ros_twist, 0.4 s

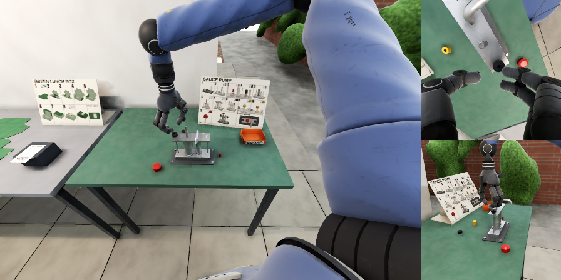R 718 -78 182, 1 0 -100, -54 84 -1, 38, tips 0 -31 159, 15 30 160, -15 30 160. Camera 134 -34 607, 69 -26 -67, -36 -93 0

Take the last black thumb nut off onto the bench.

twist: {linear: {x: -0.039, y: 0.015, z: -0.078}, angular: {x: 0.00, y: 0.00, z: -0.14}}
gripper: {position: 0.038}
thumb: {thumb_x: 0.000, thumb_y: 0.000, thumb_z: 0.000}
index: {index_x: 0.000, index_y: 0.000, index_z: 0.000}
middle: {middle_x: 0.000, middle_y: 0.000, middle_z: 0.000}
